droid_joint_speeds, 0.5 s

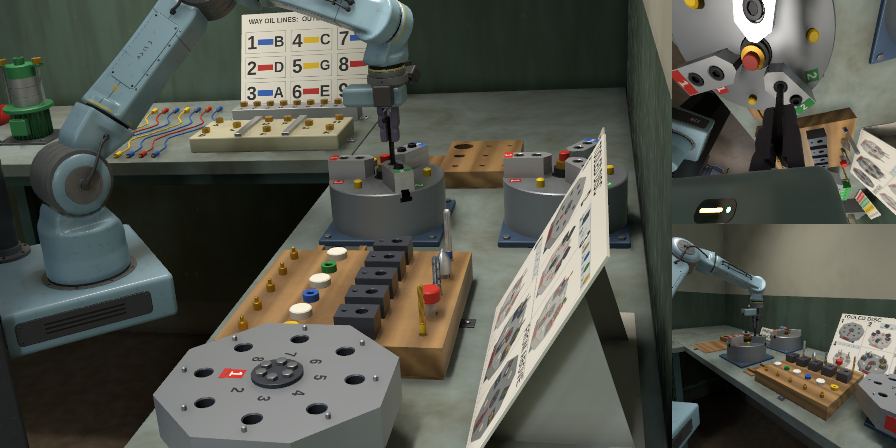R joints -10 42 -54 85 11 84 61, 580 -201 182, 1 0 -100, 73 -68 1, 7. Torso joints 457. Base. Camera -163 -1643 622, 37 86 -35, 90 -42 -9

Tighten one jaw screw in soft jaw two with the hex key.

[-0.26, 0.31, -0.65, 0.05, 0.34, 0.34, 1.63, 1.00, 0.001, 0.000, 0.000, 0.000]
